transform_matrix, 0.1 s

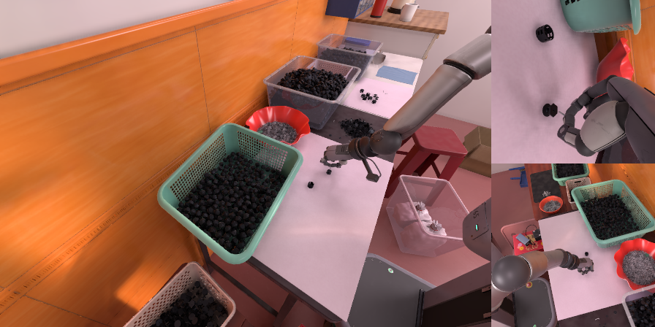R 465 -86 25, 9 -34 -94, 97 26 0, 0, tips 15 33 90, 16 42 92, 5 38 53, -8 36 47. Camera 410 498 556, 40 -58 -71, -82 -57 0
matrix: -0.247 0.965 0.088 0.465 0.904 0.262 -0.337 -0.086 -0.348 -0.004 -0.937 0.025; gripper: 0.000; thumb: 0.015 0.033 0.090; index: 0.016 0.042 0.092; middle: 0.005 0.038 0.053; ring: -0.008 0.036 0.047

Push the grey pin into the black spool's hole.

matrix: -0.237 0.965 0.111 0.465 0.866 0.262 -0.427 -0.085 -0.441 -0.005 -0.898 0.026; thumb: 0.016 0.037 0.088; index: 0.017 0.038 0.089
